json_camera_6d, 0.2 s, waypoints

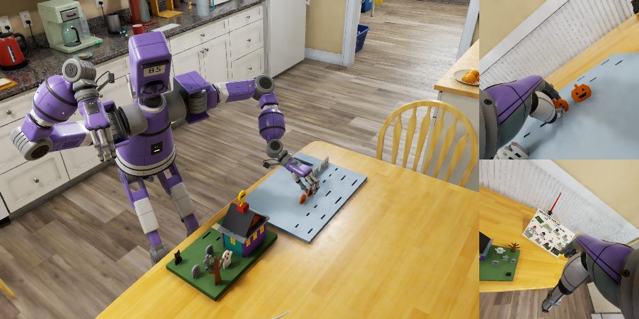R -383 -40 1206, 5 83 55, 43 48 -76, 96, tips 15 -12 123, 21 106 124, 4 106 125, -13 107 122. L 280 129 1728, 37 89 28, -69 5 72, 19, tips 18 -49 121, 21 -83 126, 4 -83 125, -10 -40 66. Base. Camera 1111, -5 -83 -55
{"right": {"position": [-0.383, -0.040, 1.206], "rotation": [0.902, -0.278, 0.330, 0.428, 0.483, -0.764], "gripper": 0.096, "thumb": [0.015, -0.012, 0.123], "index": [0.021, 0.106, 0.124], "middle": [0.004, 0.106, 0.125], "ring": [-0.013, 0.107, 0.122]}, "left": {"position": [0.280, 0.129, 1.728], "rotation": [-0.626, 0.459, -0.631, -0.689, 0.055, 0.723], "gripper": 0.019, "thumb": [0.018, -0.049, 0.121], "index": [0.021, -0.083, 0.126], "middle": [0.004, -0.083, 0.125], "ring": [-0.010, -0.040, 0.066]}, "base": [0.000, 0.000, 0.000]}

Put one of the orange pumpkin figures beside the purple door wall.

{"right": {"position": [-0.383, -0.040, 1.205], "rotation": [0.902, -0.278, 0.330, 0.428, 0.483, -0.763], "gripper": 0.096, "thumb": [0.015, -0.012, 0.123], "index": [0.021, 0.106, 0.124], "middle": [0.004, 0.106, 0.125], "ring": [-0.013, 0.107, 0.122]}, "left": {"position": [0.280, 0.129, 1.728], "rotation": [-0.626, 0.459, -0.631, -0.689, 0.054, 0.723], "gripper": 0.009, "thumb": [0.020, -0.056, 0.117], "index": [0.022, -0.079, 0.126], "middle": [0.003, -0.080, 0.126], "ring": [-0.010, -0.041, 0.066]}, "base": [0.000, 0.000, 0.000]}
